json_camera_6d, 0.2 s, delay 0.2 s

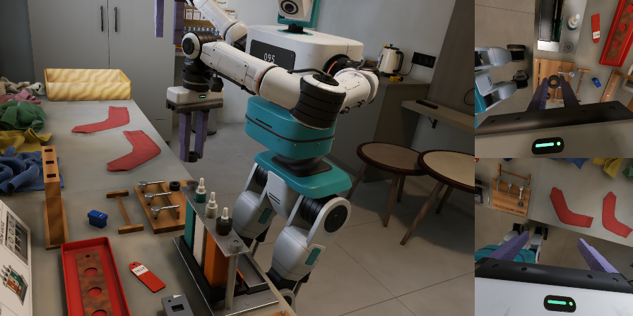R -213 -372 1217, -10 91 40, -53 -39 75, 128. L -111 -9 965, -11 91 40, -75 19 -64, 31. Base. Camera 1362, 10 -91 -40
{"right": {"position": [-0.213, -0.372, 1.217], "rotation": [-0.839, 0.135, -0.528, -0.535, -0.388, 0.751], "gripper": 0.128}, "left": {"position": [-0.111, -0.009, 0.965], "rotation": [0.656, 0.372, -0.657, -0.746, 0.188, -0.638], "gripper": 0.031}, "base": [0.000, 0.000, 0.000]}

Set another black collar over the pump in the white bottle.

{"right": {"position": [-0.213, -0.372, 1.217], "rotation": [-0.839, 0.135, -0.528, -0.535, -0.389, 0.750], "gripper": 0.128}, "left": {"position": [-0.090, -0.026, 0.903], "rotation": [0.993, 0.085, 0.078, 0.038, 0.403, -0.914], "gripper": 0.000}, "base": [0.000, 0.000, 0.000]}
